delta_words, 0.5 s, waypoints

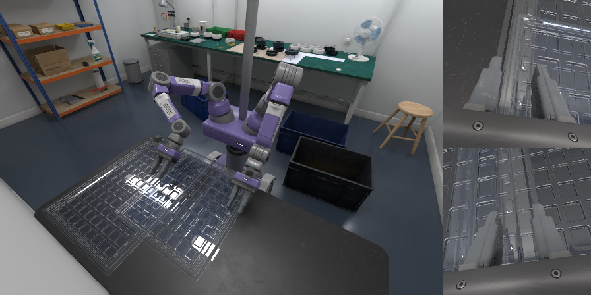R -272 663 606, -44 56 -70, -85 1 53, 36. L 57 664 445, -44 56 -70, -85 1 53, 36. Camera 742, 1 65 76, 100 -1 0

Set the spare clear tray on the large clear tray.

R left 171 away 65 tipaway 0 close 2 L left 170 up 1 away 66 tipaway 0 close 2
